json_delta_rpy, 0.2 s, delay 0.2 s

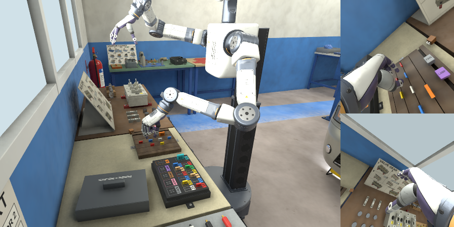R 595 -63 1261, 0 0 -100, 100 0 0, 96, tips 15 -12 123, 21 106 124, 4 106 125, -13 107 122, -28 104 102. L 505 248 861, 0 0 -100, -100 -10 0, 12, tips 16 -28 124, 15 -67 125, 7 -43 74, -10 -40 66, -21 -39 60. Base. Camera 579 1133 1352, -17 -90 -39, -98 19 0

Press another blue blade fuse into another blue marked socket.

{"left": {"position": {"x": 1.7, "y": -7.1, "z": -7.5}, "rotation": {"roll": 0.1, "pitch": -1.0, "yaw": 0.5}}}
